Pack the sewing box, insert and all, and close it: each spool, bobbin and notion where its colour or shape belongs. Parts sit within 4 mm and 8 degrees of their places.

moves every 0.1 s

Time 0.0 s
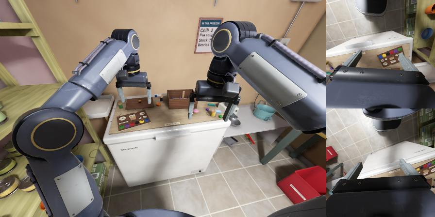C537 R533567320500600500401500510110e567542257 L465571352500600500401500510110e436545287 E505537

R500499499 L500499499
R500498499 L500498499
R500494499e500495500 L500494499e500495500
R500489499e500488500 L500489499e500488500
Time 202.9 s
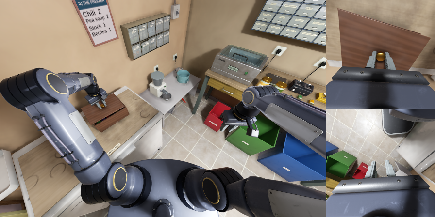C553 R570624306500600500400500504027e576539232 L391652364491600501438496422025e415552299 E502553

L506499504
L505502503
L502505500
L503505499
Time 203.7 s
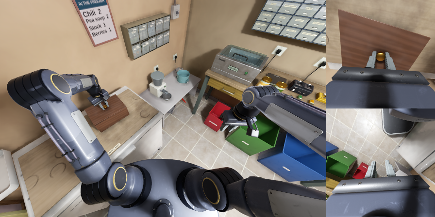C553 R570624306500600500400500504027e576539232 L393656365497600500438498421025e414554302 E502553

L499505499499500495500
L499502499
L499500499
L499499499
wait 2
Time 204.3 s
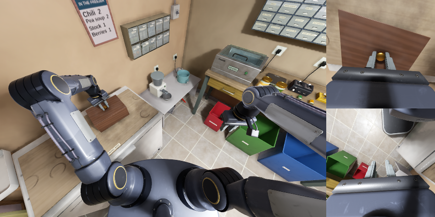C553 R570624306500600500400500505027e576539232 L392657365500600500438500421025e412556303 E502553

L499500499500500500511
hold
hold
hold
hold
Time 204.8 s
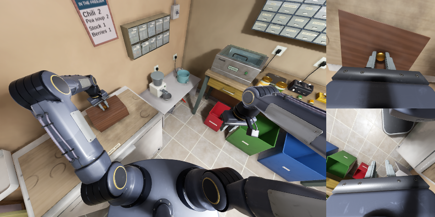C553 R570624306500600500400500505027e575539232 L392657366500600500438500421025e412556303 E502553

hold
hold
hold
L501494499
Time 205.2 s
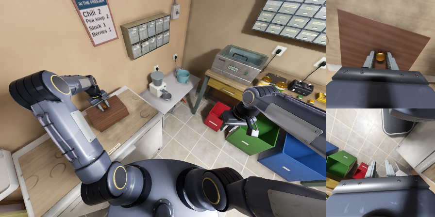C553 R570624306500600500400500504027e576539232 L392657365500600500438500421036e412556303 E502553

L501486499
L503475494
L508466486
L516463474500500500540
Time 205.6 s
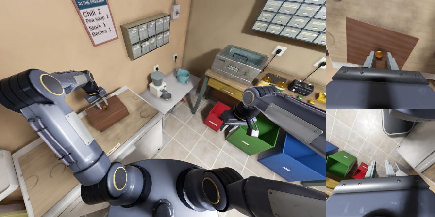C553 R570624306500600500400500505027e576539232 L394647362500600500438500421036e413551297 E502553

L524470462500500500540
L528478457500500500540
L526483459500500500540
L526487459500500500540
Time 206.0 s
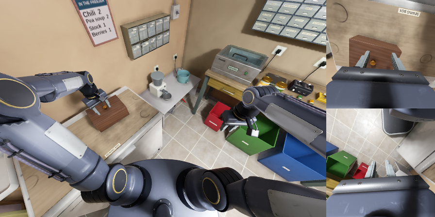C553 R570624306500600500400500504027e575539232 L405638345500600501438500421070e416541280 E502553

L526491457499500500540
L528494455499500500534
L527495456
L522496464
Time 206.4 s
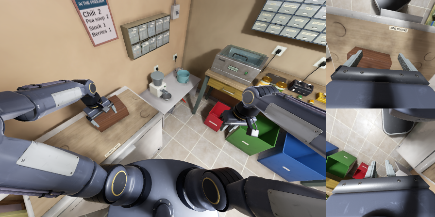C553 R570624306500600500400500505027e575539232 L416635328499600500438500421110e416537263 E502553

L515497475
L508499487
hold
hold
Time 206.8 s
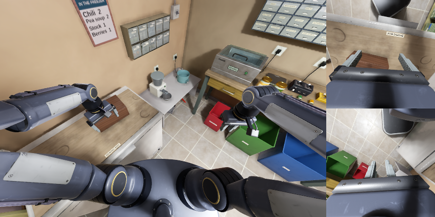C553 R570624306500600500400500505027e575539232 L419635323500600500438500421110e415537256 E502553

hold
hold
hold
hold
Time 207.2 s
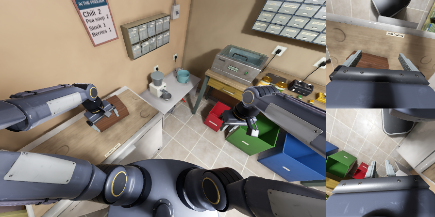C553 R570624306500600500400500504027e575539232 L419635323500600500438500421110e416537256 E502553

hold
hold
hold
hold
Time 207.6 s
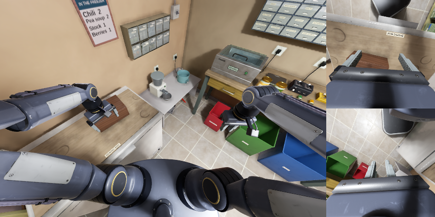C553 R570624306500600500400500505027e575539232 L419635323500600500438500421110e416537256 E502553

done
